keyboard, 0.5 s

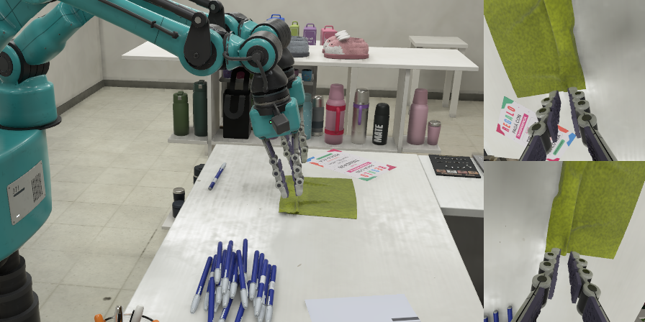R 95 427 1011, 23 97 -3, 96 -24 -13, 14. L 121 426 1183, 24 97 -3, -96 24 13, 14. Camera 1402, 0 35 94, 100 -1 0

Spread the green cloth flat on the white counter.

R> a4 f25 s1 L> a6 f26 w2
